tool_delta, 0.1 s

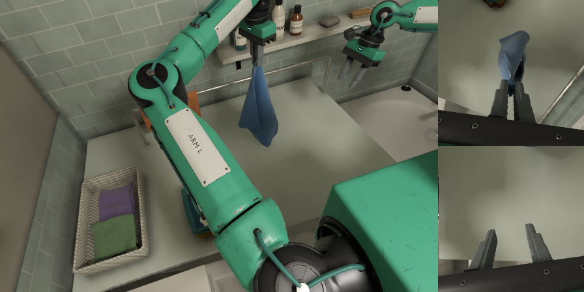R 369 540 734, -33 93 -14, -44 -2 90, 42. L 64 410 700, 0 100 -1, -54 1 84, 9. Base. Camera 820, -10 74 67, 99 13 0

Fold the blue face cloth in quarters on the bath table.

R514497512499511503500 L503497499500500492497 B500500500
